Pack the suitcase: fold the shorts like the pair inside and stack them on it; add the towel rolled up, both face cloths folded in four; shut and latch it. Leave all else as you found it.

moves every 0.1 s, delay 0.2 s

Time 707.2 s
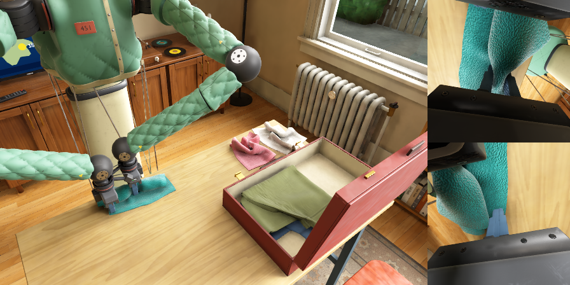C539 R411732433500600500556500417000e317615384 L427732456500600500449500586021e531611483

R501503499
R502503497
R504503496
R505502495
R505502495
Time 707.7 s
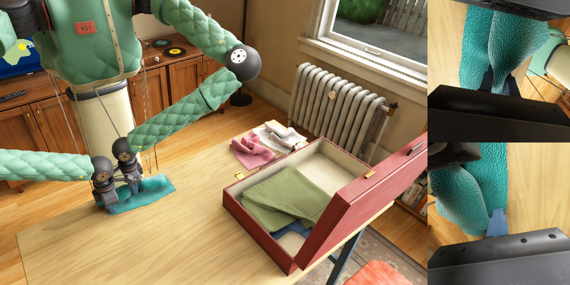C539 R411733432499600500555501417000e317615384 L427732456500600500449500586021e531611483

R505503495
R505503495
R506502494
R506502494
R505502494
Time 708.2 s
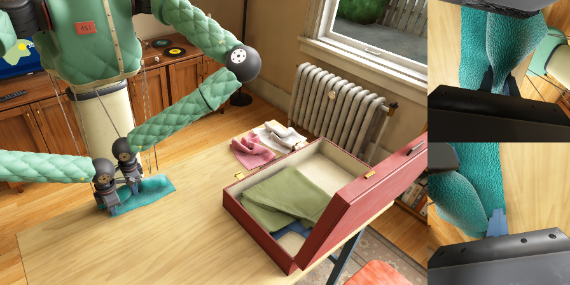C539 R413733430499600501555501417000e318615383 L427732456500600500449500586021e531611483

R505502495
R505503495
R506502495
R506502495
R505503495
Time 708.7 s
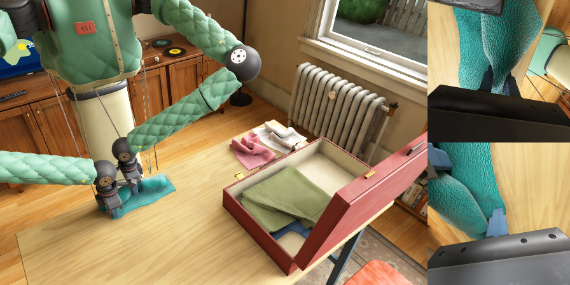C539 R415733427499600501555501417000e320614383 L427732456500600500449500586021e531611483

R503502496
R502502498
hold
hold
hold
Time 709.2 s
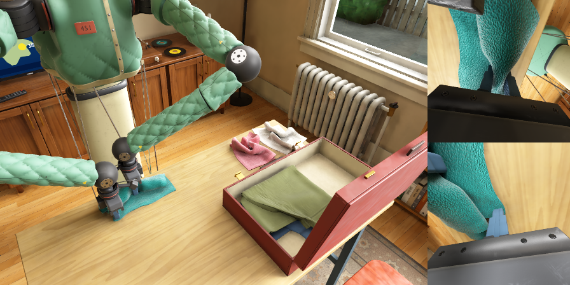C539 R417733426499600501555501417000e320614383 L427732456500600500449500586021e531611483

R502501499 L501502499500500500511
R502499499 L502502499500500500533
R502495499499500499500 L502501499
R501492500499499499510 L502499499500500500522
R500489500500499500508 L501497499
R500486500500500500514 L502494500500500500512
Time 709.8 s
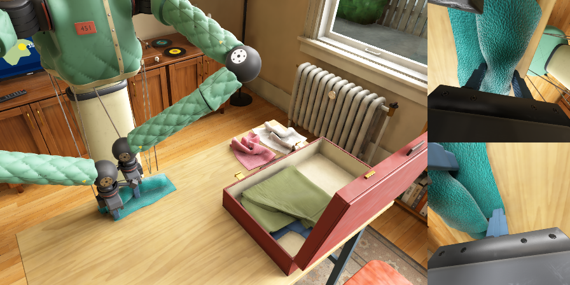C539 R417730426500600500555499417000e319613383 L427731456500600500449500586069e531611483

R499483501 L504490501e501488498
R497482502500500500518 L505486501500500500510
R497483503 L505485501
R497487504500500501519 L506485502
R497491508 L509487503
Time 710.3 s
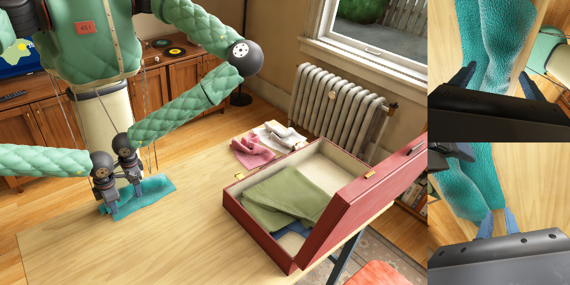C539 R415721427501600499556499417024e315608382 L429724456500600500449501586091e533605483

R496494512500500500518 L513487504501500500503
R496496515e494498501 L516489506501499500500
R497497516500500500518e498498500 L516492508
R498499517 L516495508500499500500
R499501517500501501518 L517499508
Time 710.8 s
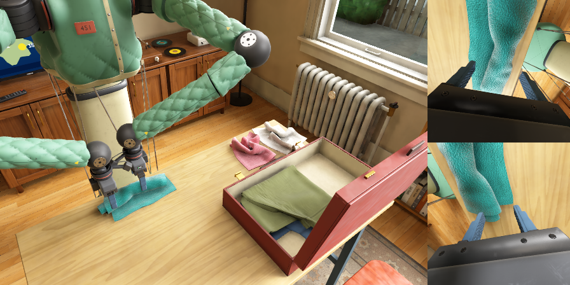C539 R413716434501600499556499417079e314607382 L435717459500600500448500585094e539599488

R500503517 L516502508500499501500e510495511
R501505515501501500508 L516503508e509494510
R501506513 L514504507500499500500
R501505509 L510505505
R502503505 L506504503
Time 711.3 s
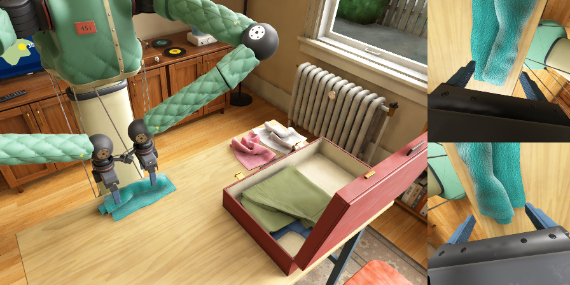C539 R412718442500600500554500416105e317611383 L443717463500600500446500584094e545597494

hold
hold
hold
R497502496500500500496
R493502493500500500489
R490502490
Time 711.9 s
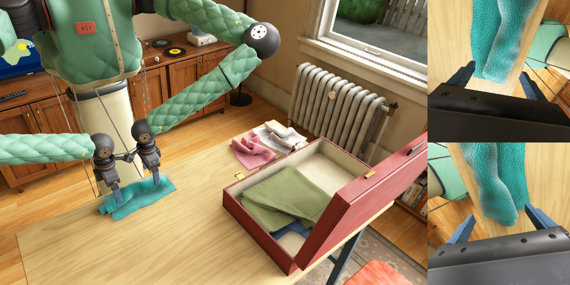C539 R413718444501600500554500416105e316611383 L444718464500600500446500584094e546597495

R488503488500499501493
R487504487
R488505489500500500493
R490506489500500500500e483494503
R491507490500499501495
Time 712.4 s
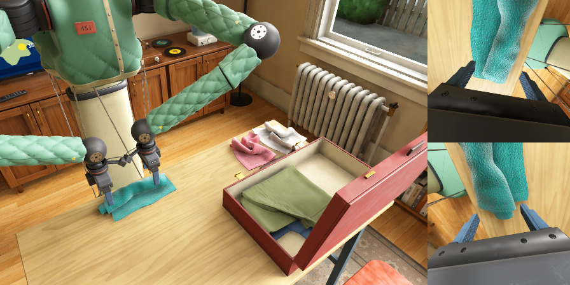C539 R406719438500600500555500416080e308609384 L444718464500600500446500584094e546597495

R493509491
R493514492500500500497
R495517494
R498518496
R500518498
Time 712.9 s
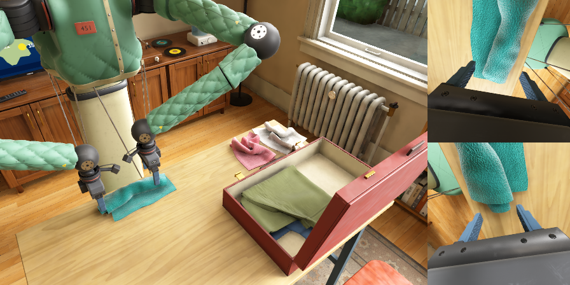C539 R401724433500600500555500417072e304609385 L444718464500600500446500584094e546597495

R501518499
R501515500
R501511500
R501507500
hold
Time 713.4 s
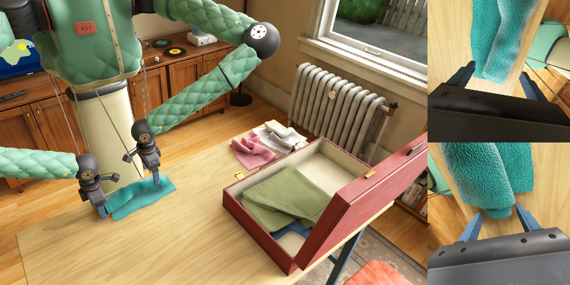C539 R400732432500600500555500417072e305613386 L444718464500600500446500584094e546597495

hold
hold
R501501500500500500486
R501501500500500500472e498496500
hold
hold
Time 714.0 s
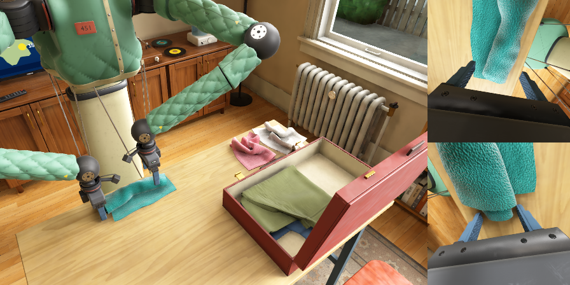C539 R400733433500600500555500417055e306613386 L444718464500600500446500584094e546597495

hold
R501501499500500501490
R501501499500500501490
R501501500500500500494
hold
